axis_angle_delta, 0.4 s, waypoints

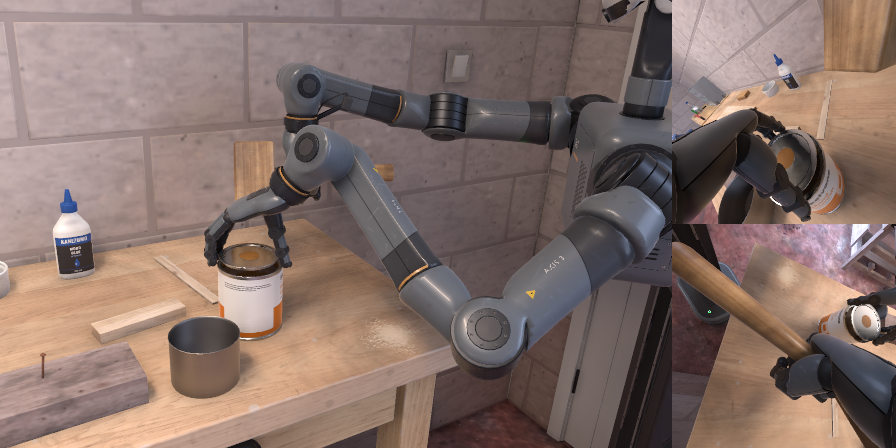R 628 -17 159, 22 -52 -82, -29 77 -57, 0, tips 37 64 101, 25 42 64, 6 40 64, -13 38 59. L 644 240 131, 5 -3 -100, -99 -11 -5, 96, tips 17 12 122, 29 -107 123, 6 -105 125, -17 -100 121. Camera 309 1091 551, 21 -91 -37, -97 -24 5

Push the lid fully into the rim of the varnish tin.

right position: 0.0 0.0 0.1; rotation: 0.81 -0.58 -0.01 0.6; thumb: -0.3 0.8 -0.6; index: 0.0 0.2 -0.4; middle: 0.0 0.0 0.0; ring: 0.0 0.0 -0.1
left position: 0.0 -0.1 -0.3; rotation: 0.83 -0.55 -0.10 0.1; gripper: 8.6; thumb: 0.0 -0.9 0.3; index: 0.0 0.4 0.2; middle: 0.0 0.5 0.1; ring: 0.0 0.0 0.0
